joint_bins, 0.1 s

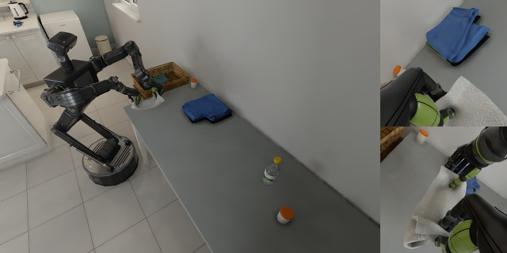R joints 113 19 -107 113 -114 55 -108, 447 54 952, 7 3 -100, 82 56 7, 5, tips 11 29 125, 21 49 125, 3 51 127, -13 49 123, -28 49 109. L joints 113 27 -115 90 75 -79 97, 579 157 950, -3 -2 -100, -84 -55 4, 4, tips 18 -30 124, 22 -49 125, 5 -48 126, -13 -47 122, -28 -49 109. Torso joints 344. Base. Camera 1158 -928 1811, -21 68 -70, 96 28 -2

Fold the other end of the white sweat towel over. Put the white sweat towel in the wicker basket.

131 123 131 126 131 134 134 0 128 128 128 128 128 128 128 128 128 128 128 128 128 128 128 130 131 130 128 130 129 118 0 128 128 128 128 128 128 128 128 128 128 128 128 128 128 128 128 128 128 128
